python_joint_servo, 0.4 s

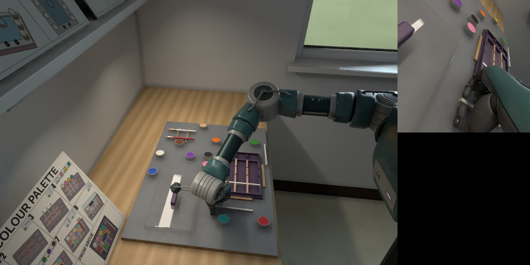R joints 87 14 -115 78 -94 101 -24, 519 -83 13, -15 1 -99, -7 -100 0, 6, tips 17 31 107, 18 60 108, 6 45 64, -10 42 57, -22 41 52. Torso joints 637. Base. Camera 491 600 798, 10 -81 -57, -99 -13 1
arm.servo_j([1.511, 0.244, -2.008, 1.358, -1.649, 1.765, -0.413])
arm.gripper.move(0.006)
arm.move_thumb(0.017, 0.031, 0.107)
arm.move_index(0.018, 0.060, 0.108)
arm.move_middle(0.006, 0.045, 0.064)
arm.move_ring(-0.010, 0.042, 0.057)
arm.move_little(-0.022, 0.041, 0.052)
torso.move(0.637)
base.move(0.000, 0.000, 0.000)

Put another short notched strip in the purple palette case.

arm.servo_j([1.512, 0.245, -2.008, 1.361, -1.649, 1.765, -0.411])
arm.gripper.move(0.007)
arm.move_index(0.018, 0.063, 0.108)
arm.move_middle(0.006, 0.043, 0.073)
arm.move_ring(-0.010, 0.041, 0.063)
arm.move_little(-0.021, 0.040, 0.056)
